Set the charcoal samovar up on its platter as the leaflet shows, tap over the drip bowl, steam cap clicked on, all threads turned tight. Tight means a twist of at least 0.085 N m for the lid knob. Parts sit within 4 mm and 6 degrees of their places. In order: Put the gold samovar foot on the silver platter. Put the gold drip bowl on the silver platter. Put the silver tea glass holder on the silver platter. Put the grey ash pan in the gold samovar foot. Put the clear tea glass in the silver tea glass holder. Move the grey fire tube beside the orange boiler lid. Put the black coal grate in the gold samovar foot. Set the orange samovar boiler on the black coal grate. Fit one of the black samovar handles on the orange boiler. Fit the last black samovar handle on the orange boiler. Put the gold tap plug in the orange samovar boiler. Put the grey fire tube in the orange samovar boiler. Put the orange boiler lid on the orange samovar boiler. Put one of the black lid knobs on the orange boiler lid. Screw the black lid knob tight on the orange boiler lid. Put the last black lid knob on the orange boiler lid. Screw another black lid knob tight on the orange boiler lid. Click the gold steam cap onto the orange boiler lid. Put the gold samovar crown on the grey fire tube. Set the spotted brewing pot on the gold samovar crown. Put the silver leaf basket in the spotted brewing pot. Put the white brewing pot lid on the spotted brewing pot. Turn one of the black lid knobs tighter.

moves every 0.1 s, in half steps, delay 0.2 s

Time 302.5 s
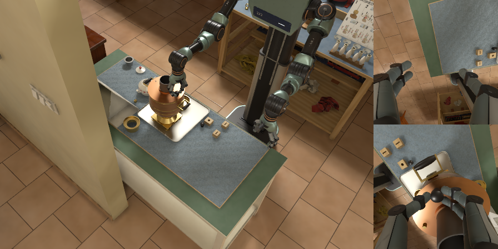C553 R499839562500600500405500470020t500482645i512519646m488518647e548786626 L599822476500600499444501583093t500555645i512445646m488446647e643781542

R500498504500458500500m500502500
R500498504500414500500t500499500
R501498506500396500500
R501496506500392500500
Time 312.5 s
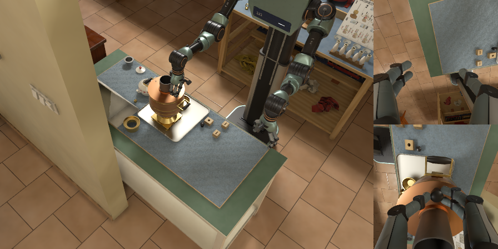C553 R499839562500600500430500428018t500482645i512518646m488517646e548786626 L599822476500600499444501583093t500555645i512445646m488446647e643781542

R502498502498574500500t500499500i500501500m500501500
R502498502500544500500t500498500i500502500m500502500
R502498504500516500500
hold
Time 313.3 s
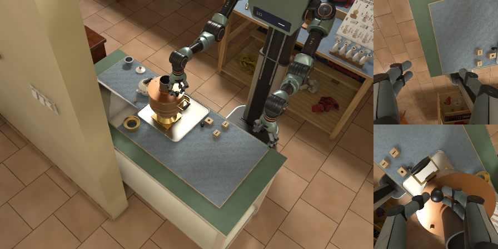C553 R499839562500600500403500477023t500480645i512520646m488520646e548786626 L599822476500600499444501583093t500555645i512445646m488446647e643781542

R500498504500456500500i500501500m500501500
R500496504500416500500t500498500
R500496504500396500500i500501500
R500498504500392500500m500501500
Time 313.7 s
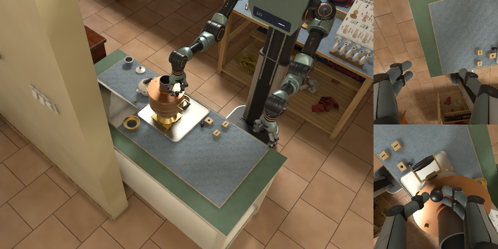C553 R499839562500600500415500447024t500479645i512520646m488520646e548786626 L599822476500600499444501583093t500555645i512445646m488446647e643781542

R500498504500392500500
R500498504500394500500t500503500i500497500m500497500
R500498504500406500500t500502500i500498500m500498500
R500498504500428500500t500508497i500493498m500493498
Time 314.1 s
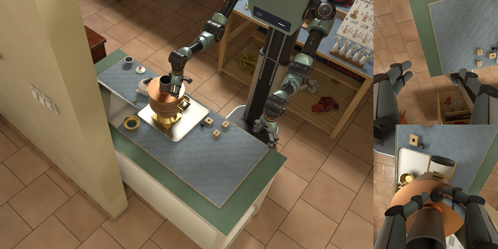C553 R499839562500600500480500402025t500479645i512520646m488520646e547786626 L599822476500600499444501583093t500555645i512445646m488446647e643781542

R500498504500456500500t500501500i500499500m500499500
R500498504500490500500t500506499i500495499m500495499
R502496504500540500500t500510497i500492498m500492498
R502498504500586500500i500491497
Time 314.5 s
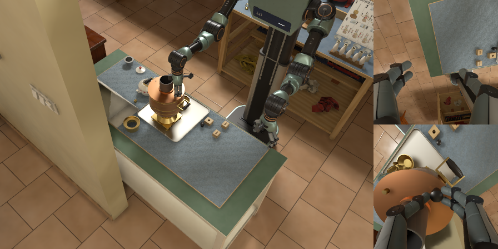C553 R499839562500600500513500401020t500481645i512518646m488517646e547786626 L599822476500600499444501583093t500555645i512445646m488446647e643781542

R504498504500606500500
R504496504500608500500t500507497i500494498m500495498
R504498502500606500500t500506498i500495499m500496499
R502498502500604500500t500504499i500496499m500497499
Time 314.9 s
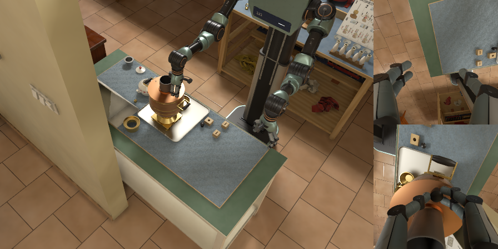C553 R499839562500600500445500417018t500482645i512517646m488516646e547786626 L599822476500600499444501583093t500555645i512445646m488446647e643781542

R502496502500594500500t500502500i500499500m500499500
R502498502500572500500t500499500i500501500m500501500
R502498502500544500500t500498500i500502500m500502500
R502498504498510500500i500502500m500502500
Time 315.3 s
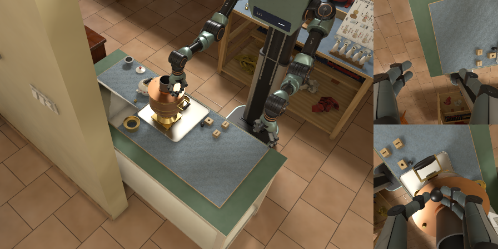C553 R499839562500600500405500470020t500481645i512518646m488517646e547785625 L599822476500600499444501583093t500555645i512445646m488446647e643781542

R503498506498462500500
R501498506500422502500
R500496504500402502500
R500498504500400500500i500501500m500501500
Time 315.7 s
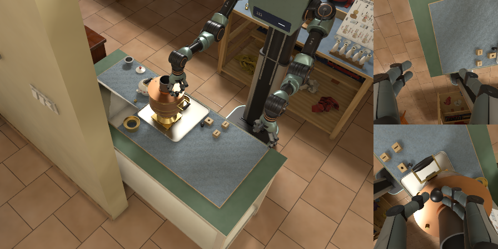C553 R499839562500600500414500449023t500479645i512519646m488519646e548786626 L599822476500600499444501583093t500555645i512445646m488446647e643781542

R501498506500400500500t500499500m500502500
R500496504500400500500i500501500
R500498504500402500500t500499500i500501500
R498498504500408500500t500499500
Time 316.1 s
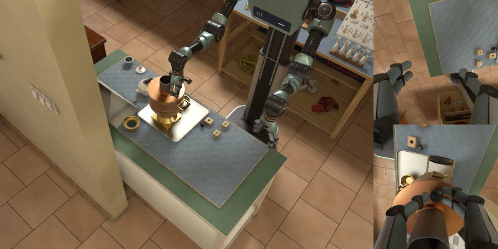C553 R499839562500600500472500404025t500479645i512520647m488520646e548786626 L599822476500600499444501583093t500555645i512445646m488446647e643781542

R500498504500442500500
hold
hold
Rt500503500i500496500m500496500
